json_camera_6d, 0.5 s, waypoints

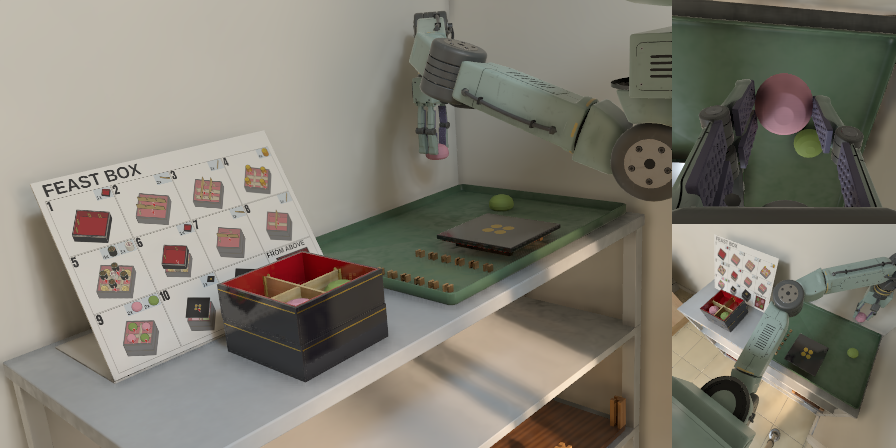R 220 -177 1641, 9 95 30, 67 -28 69, 45. Base. Camera 458, -10 -96 -28
{"arm": {"position": [0.220, -0.177, 1.641], "rotation": [-0.741, -0.138, 0.657, 0.666, -0.276, 0.693], "gripper": 0.045}, "base": [0.000, 0.000, 0.000]}

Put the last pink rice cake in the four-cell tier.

{"arm": {"position": [0.155, -0.166, 1.511], "rotation": [-0.842, -0.078, 0.534, 0.532, -0.286, 0.797], "gripper": 0.045}, "base": [0.000, 0.000, 0.000]}
